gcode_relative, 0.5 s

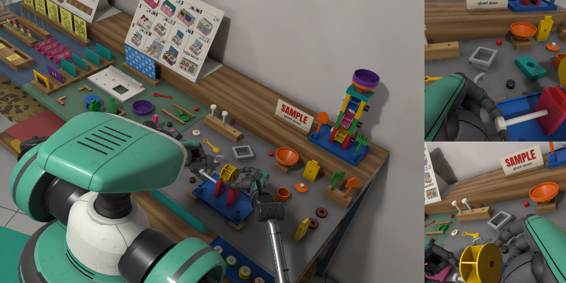R 527 -18 126, -1 87 -49, 100 0 -1, 35, tips 16 13 124, 15 82 125, 6 44 67, -10 42 60, -22 41 55. L 529 114 57, 0 -63 -77, -100 1 0, 9, tips 16 -29 124, 16 -61 126, 6 -45 62, -10 -43 56, -22 -42 51. Base. Camera -262 -451 1079, 61 41 -67, 63 -77 10

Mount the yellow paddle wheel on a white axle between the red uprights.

T1 G91 G1 X0.7 Y-0.8 Z-8.1 A6.3 B0.0 C0.1 S20.1
T1 M100 (thumb) -1.4 -0.6 0.2
T2 G91 G1 X0.0 Y0.0 Z0.0 A0.0 B0.0 C0.0 S0.0
